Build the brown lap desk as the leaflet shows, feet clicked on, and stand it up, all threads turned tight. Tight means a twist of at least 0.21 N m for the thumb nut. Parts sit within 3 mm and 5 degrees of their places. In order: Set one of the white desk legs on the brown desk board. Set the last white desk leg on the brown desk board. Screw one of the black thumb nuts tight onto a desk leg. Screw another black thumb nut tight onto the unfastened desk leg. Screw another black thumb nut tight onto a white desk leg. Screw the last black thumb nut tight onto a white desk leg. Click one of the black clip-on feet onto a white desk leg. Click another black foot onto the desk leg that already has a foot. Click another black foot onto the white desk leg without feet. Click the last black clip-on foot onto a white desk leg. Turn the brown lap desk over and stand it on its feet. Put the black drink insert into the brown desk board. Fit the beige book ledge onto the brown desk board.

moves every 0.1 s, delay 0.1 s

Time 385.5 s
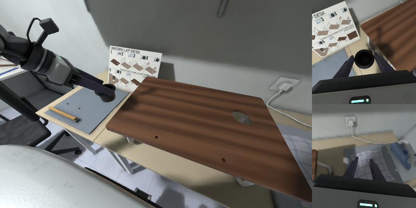C545 R649557282544576548574500433045e630533179 L455560336546577544569501428079e368541262 E522545

L554477494500507499500
L555481493
L556487492500499500500
L556492490500497499500
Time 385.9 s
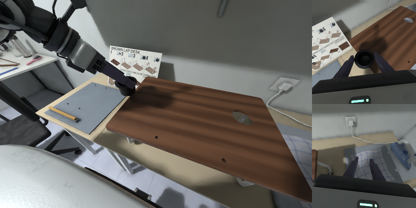C545 R649558282544576548574500433045e630533179 L479551333549577540563500422079e377531286 E522545

L557497489501496499500e543474544
L557501489501496499500e550473540
L557502488500497499500e555475535
L557502487500497499500
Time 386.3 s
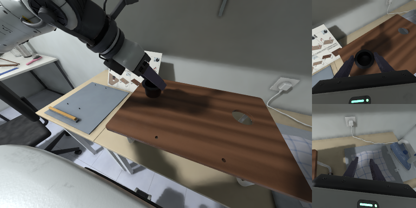C545 R649557282544576548574500433045e630533179 L507550328547577544568500427079e403517310 E522545

L557502486500499500500
L558500485500503500500
L557500485500506499500
L557500484500508499500e551491506
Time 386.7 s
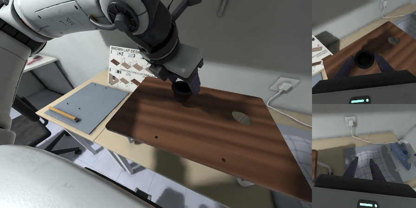C545 R649557282544576548574500433045e630533179 L529550322547577543567501426079e425510318 E522545

L558499483500509499500e550492502
L558497483500509499500e549495499
L557498483500509499500e548498496
L556498483500509499500
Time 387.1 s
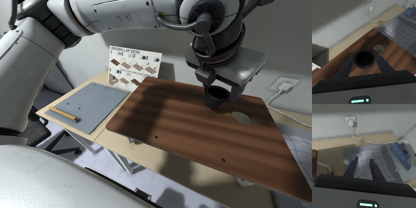C545 R649558282544576548574500433045e630533179 L555550315552577537557500418079e448507319 E522545

L553501484500509499500
L546505487500508499500
L530514492500505499500
L514519497500503499500
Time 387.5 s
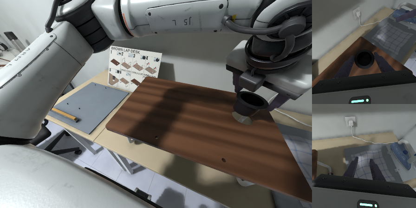C545 R649557282544576548574500433045e630533179 L576552308556577530547500412079e468508316 E522545

L504513500
L501505500
hold
hold
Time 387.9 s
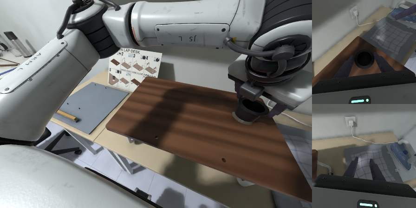C545 R649557282544576548574500433045e630533179 L579557308557577529546500411079e471511316 E522545

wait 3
L499501500
L499503499501500500500
L499507499
L500511499
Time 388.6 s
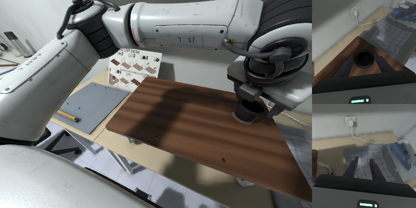C545 R649557282544576548574500433045e630533179 L578557307557576530546500411079e471512316 E522545

L500513500
L500513500
L500513500
L500513500
